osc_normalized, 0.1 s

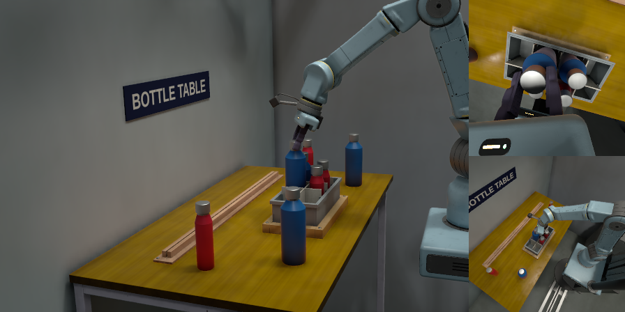R 522 104 214, 36 18 -92, 44 -90 0, 31. Base. Camera 89 1539 515, 38 -90 -22, -92 -38 -4

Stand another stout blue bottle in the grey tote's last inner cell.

[0.001, -0.001, -0.080, 0.000, 0.000, 0.000, 1.00, 0.000, 0.000, 0.000]
